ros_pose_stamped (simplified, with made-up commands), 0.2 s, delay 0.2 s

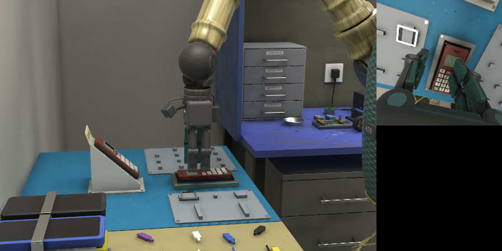R 606 -25 63, 0 0 -100, 3 -100 0, 50. Camera 754 1124 440, -11 -96 -25, -99 11 0
pose: {position: {x: 0.6057, y: -0.0249, z: 0.0634}, orientation: {x: 1.000, y: 0.013, z: 0.002, w: 0.002}}
gripper: {position: 0.0501}

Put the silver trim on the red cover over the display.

pose: {position: {x: 0.6432, y: 0.0395, z: 0.0509}, orientation: {x: 1.000, y: 0.016, z: 0.004, w: -0.002}}
gripper: {position: 0.0498}
